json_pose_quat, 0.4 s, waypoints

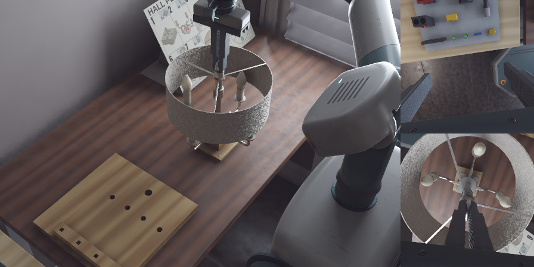R 541 -327 301, 0 0 -100, 99 11 0, 7. L 387 488 358, 0 0 -100, 0 -100 0, 128. Base. Camera -60 542 1127, 42 -56 -71, -79 -61 0
{"right": {"position": [0.541, -0.327, 0.301], "rotation": [0.001, 0.666, 0.746, -0.001], "gripper": 0.007}, "left": {"position": [0.387, 0.488, 0.358], "rotation": [0.001, 1.000, 0.001, 0.000], "gripper": 0.128}, "base": [0.000, 0.000, 0.000]}

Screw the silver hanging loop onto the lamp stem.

{"right": {"position": [0.542, -0.327, 0.300], "rotation": [0.000, 0.943, 0.332, -0.002], "gripper": 0.001}, "left": {"position": [0.387, 0.489, 0.358]}}
